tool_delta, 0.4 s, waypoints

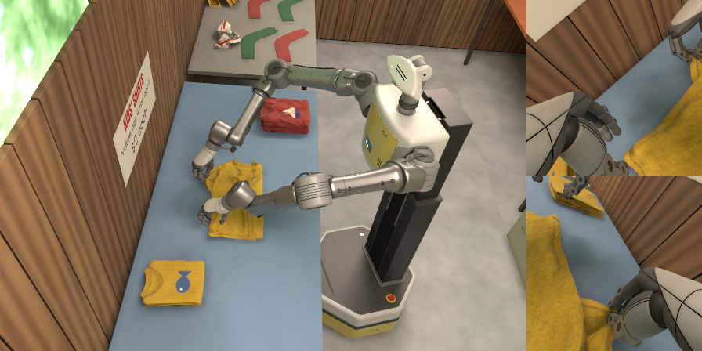R -187 1554 1376, 1 100 0, -74 1 -67, 0, tips 20 56 128, 25 62 136, 5 60 135, -12 56 131. L -124 1490 1103, 0 100 0, 98 0 -20, 38, tips 14 -24 134, 25 -78 135, 7 -78 135, -12 -78 132. Base. Camera 1590, 3 74 67, 100 -4 0

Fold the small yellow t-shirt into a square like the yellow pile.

R470514487500500521500t503527483i495472487m500487494r500500500 L500500501500501501499t500500500i500502500m500500500r500500500 B500501500
